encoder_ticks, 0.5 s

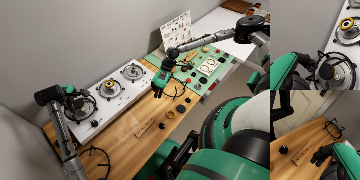R joints 81 57 -103 111 113 -52 -66, 347 -115 184, -1 -1 -100, -26 97 0, 40, tips 15 19 125, 24 74 126, 7 75 126, -10 41 66, -21 39 59. L joints 42 37 -27 83 52 -74 -19, 584 265 239, 2 12 -99, -83 56 5, 68, tips 15 -5 124, 24 -88 125, 7 -88 125, -10 -40 66, -22 -39 59. Torso joints 414. Base. Camera 156 293 790, 40 -43 -81, -71 -70 2
2972,2701,875,3307,3331,1452,1298,40,15,19,125,24,74,126,7,75,126,-10,41,66,-21,39,59,2524,2471,1742,2993,2639,1210,1835,68,15,-5,124,24,-88,125,7,-88,125,-10,-40,66,-22,-39,59,414,0,0,2048

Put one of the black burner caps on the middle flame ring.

2973,2701,875,3307,3331,1452,1298,40,15,19,124,24,74,126,7,75,126,-10,41,66,-21,39,59,2402,2516,1770,2935,2561,1374,1864,68,15,-6,124,24,-89,125,7,-88,125,-10,-40,65,-21,-39,59,414,0,0,2048
